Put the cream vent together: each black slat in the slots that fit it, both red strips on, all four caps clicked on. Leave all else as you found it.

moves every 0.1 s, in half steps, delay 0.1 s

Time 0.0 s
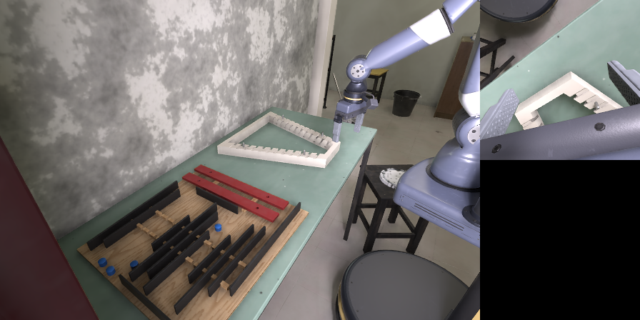C532 R596613467501600501419501441110e653498438

hold
R503494500
R502480499e502482499
R500464500e500464500
R500454500e498456501
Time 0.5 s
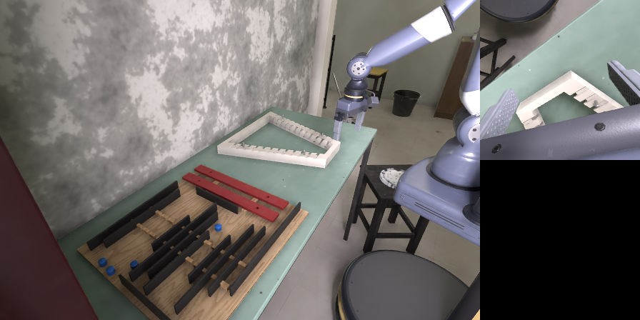C532 R596610467501600501419501441110e653497438

R501460502e497458502
R501472502e497468502
hold
hold
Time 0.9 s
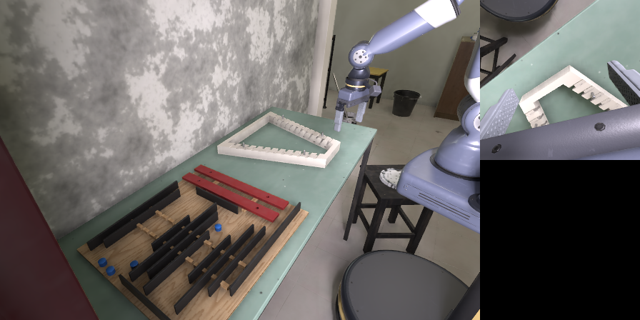C532 R596603467501600501419501441110e653488438

hold
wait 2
B500501500
B501506500
B502515500
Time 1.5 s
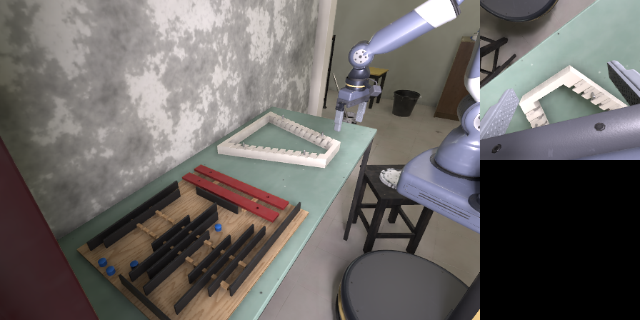C532 R596603467501600501419501441110e653488438

B503525500
B503534500
B504542500
B505550500
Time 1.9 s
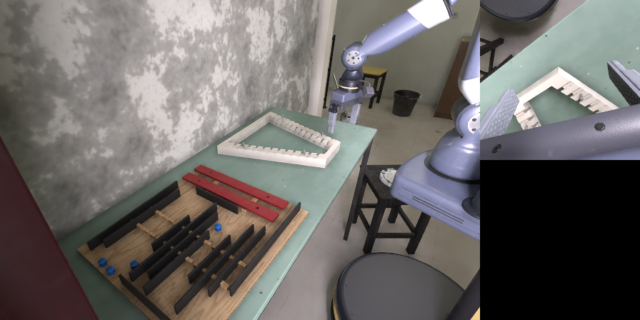C532 R586603461501600501419501441110e640488431

B506556500
B507561500
B507564500
B507568500
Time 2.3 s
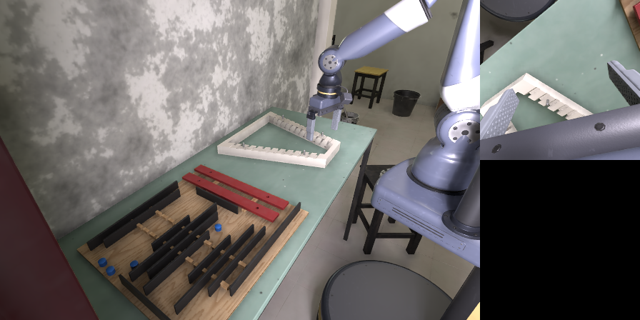C532 R567603451501600501419501441110e624488422

B507569500
B507569500
B507568500
B507565500
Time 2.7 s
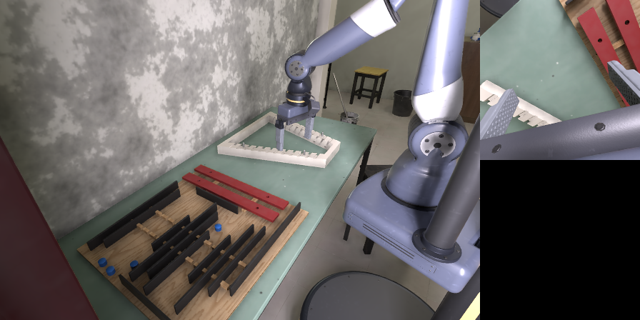C532 R538603434501600501419501441110e592488403

B507561500
B506556500
B505549500
B504542500
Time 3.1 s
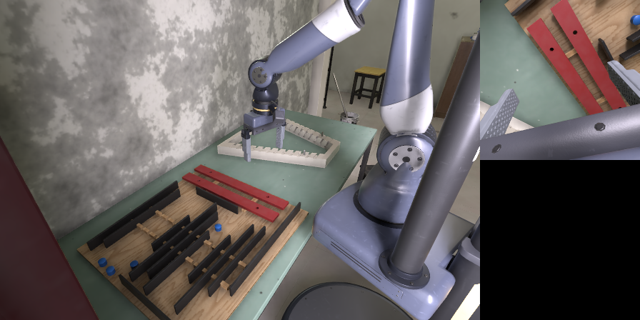C532 R518603422501600501419501441110e575488393

B504534500
B503525500
B502516500
hold
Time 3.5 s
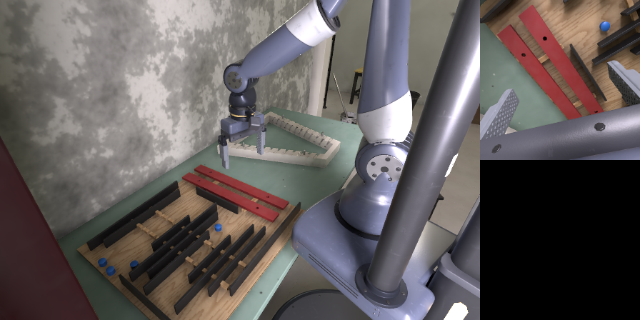C532 R505603414501600501419501441110e562488385

hold
hold
hold
hold
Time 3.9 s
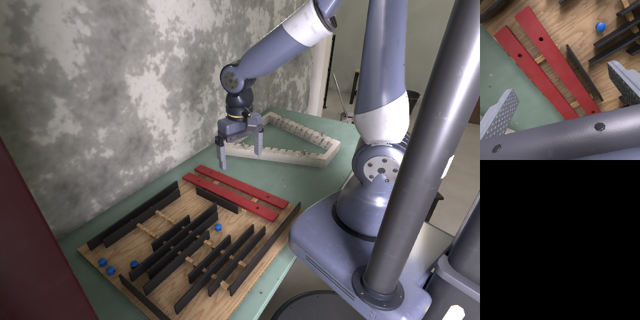C532 R504603414501600501419501441110e560488385

R488504502500506500460
R473508501500512500460
R453514499500520500460
R438518499500528500460
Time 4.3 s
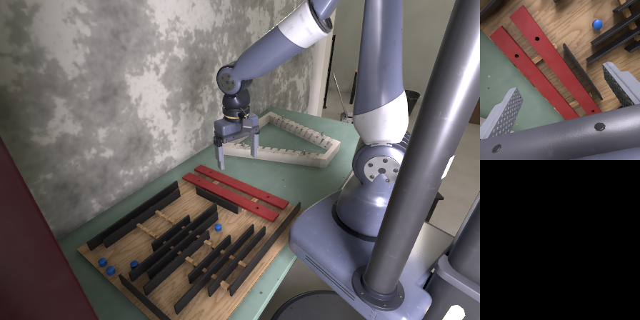C532 R501604414501600501417501444095e558489386

R423524500500534500460
R416526500498538501460
R415526499500538503460
R416526500501538502461
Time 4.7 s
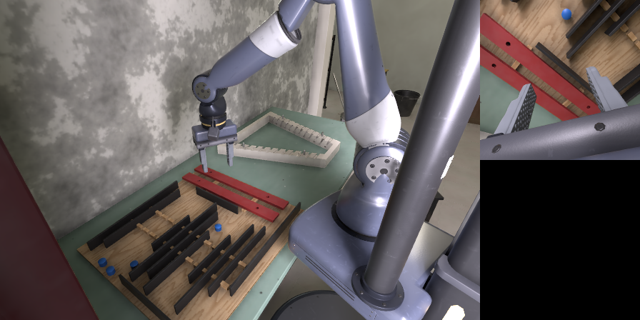C532 R485609413501600500406501466059e544494389

R418524499500538500500
R416526500498538501500
R415526499500538503500
R418524499501536502500
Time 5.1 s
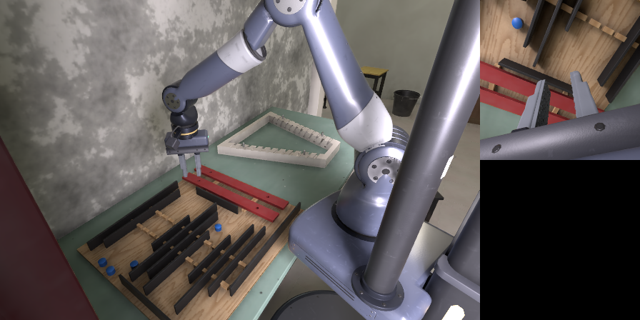C532 R466615413501600500400501494023e529503392

R416524500501536502500
R416526500500538500500
R418526499498538501500
R419526498500536503500
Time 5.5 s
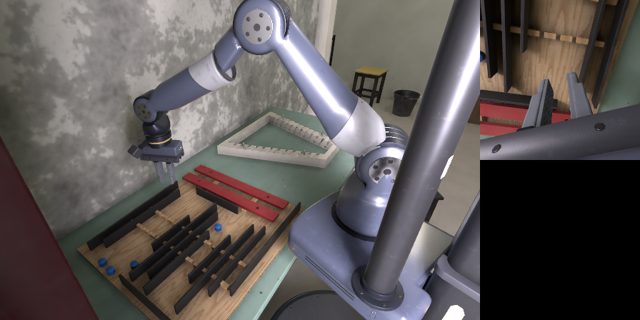C532 R447621413502600501403501522020e515515393

R422530498501534502500
R428536499501532502500
R439544500501528502500
R452548500500522503500
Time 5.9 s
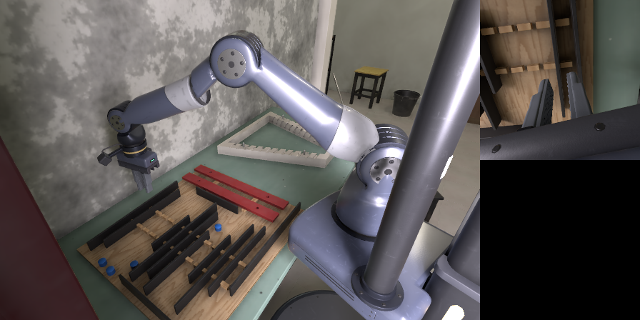C532 R430628413501600501412501547020e503531394

R474544500498512501500
R493534501
R500518500
R502504499501500502500
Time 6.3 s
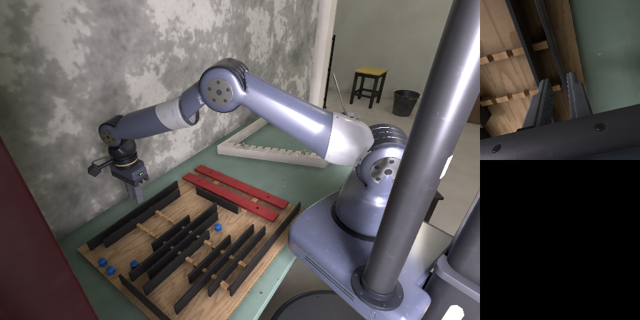C532 R423638413501600500417501556020e498543395

hold
hold
hold
R503498500
R506496501
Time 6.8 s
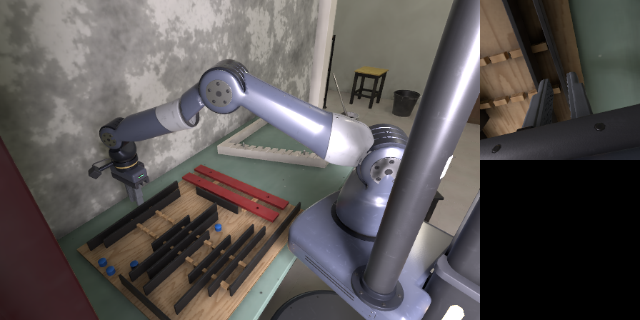C532 R423639413500600501417500556020e498543395

hold
hold
hold
R502510499
R498524497
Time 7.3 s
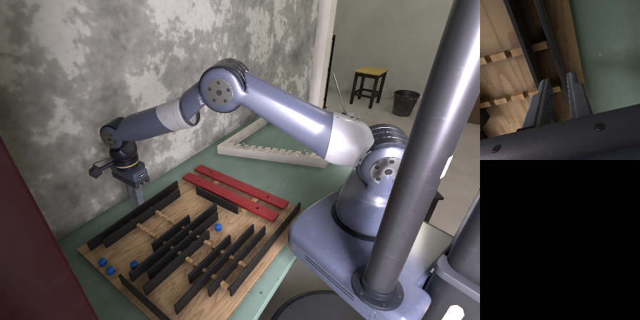C532 R423638413500600501417500556020e498542395

R498532497
R500530497
R503528500
R503522500
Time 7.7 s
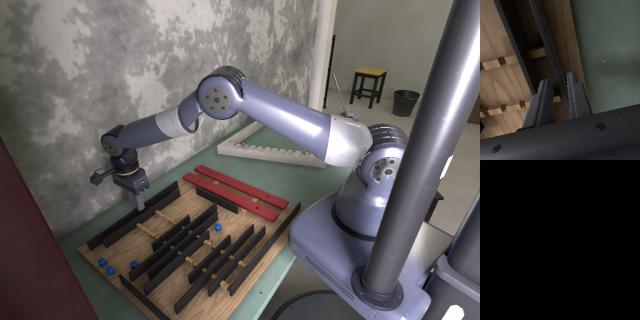C532 R423645412501600500417500556020e496547395

R503512500
hold
hold
R502496499500500500480
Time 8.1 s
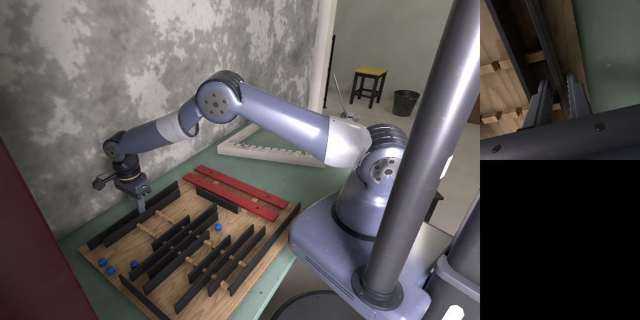C532 R423648412501600500417500556020e496549395

hold
hold
R503498500
hold
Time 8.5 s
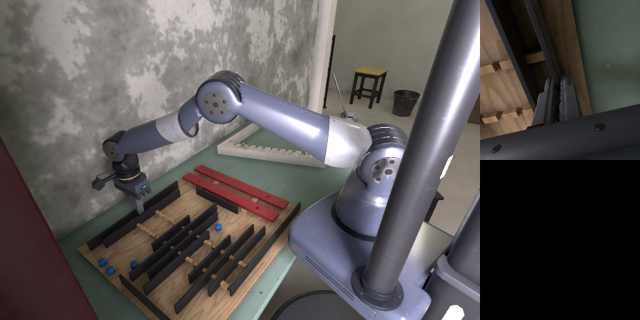C532 R423648412501600500417500556005e496549395

hold
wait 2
R503482500
R503462500
R503442500
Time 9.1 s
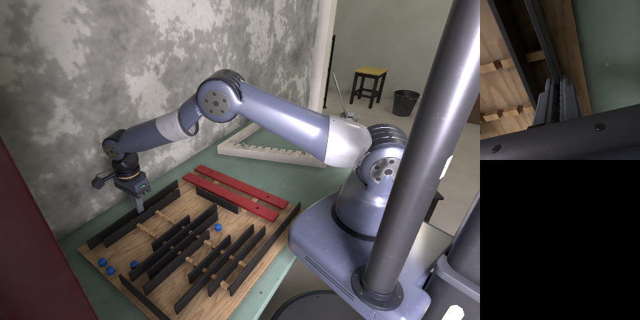C532 R423646412501600501417500556005e496548395

R507432505
R519432518501500502500
R535438534502500503500
R550452553504500505500
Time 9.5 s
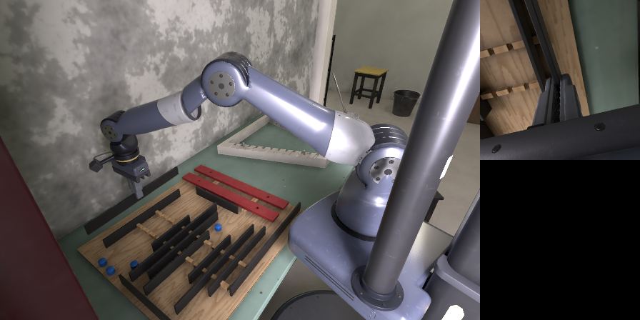C532 R425633415500600501417499556005e499539395

R561468567504500505500
R567482574505500506500
R572490578505500506500
R575496581505500506500
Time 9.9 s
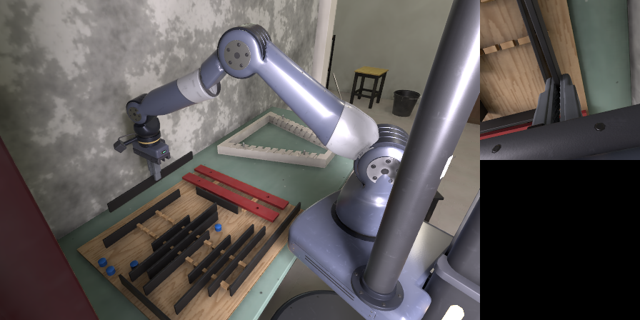C532 R440627432495600504417493556005e511524402

R576498583505502506500
R576498583505502506500
R575496581507500505500
R575496581507500505500
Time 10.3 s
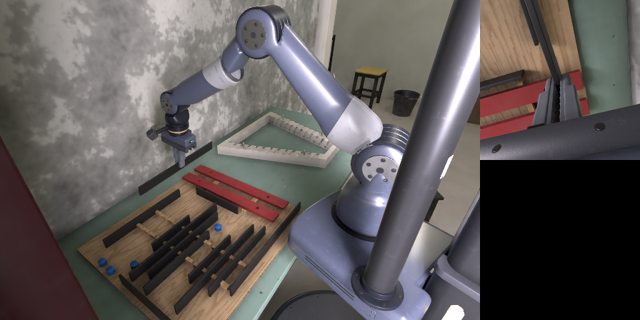C532 R456626450490599508418487556005e520517410

R575498581505500506500
R573496582505502506500
R574496579505502506500
R575496581506500508500
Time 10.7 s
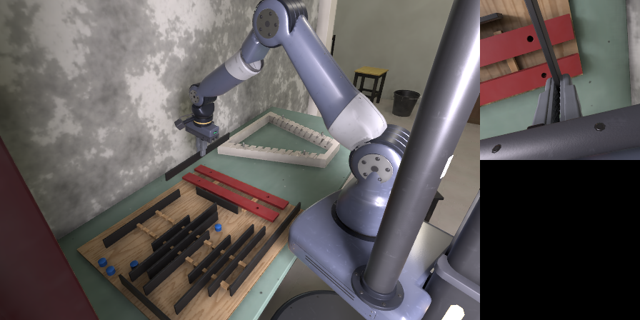C532 R469626465486598511419483556005e527515416

R575498581505500506500
R575498581507502505500
R574498579507502505500
R575496581505500506500
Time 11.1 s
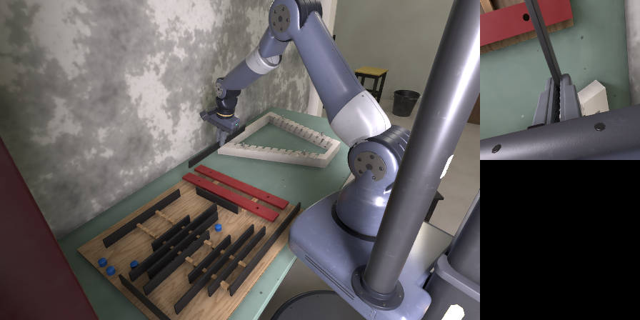C532 R485626483482597515420476555005e537513424

R576496583505500506500
R573496582506500508500
R572496581506500508500
R574496579507500505500
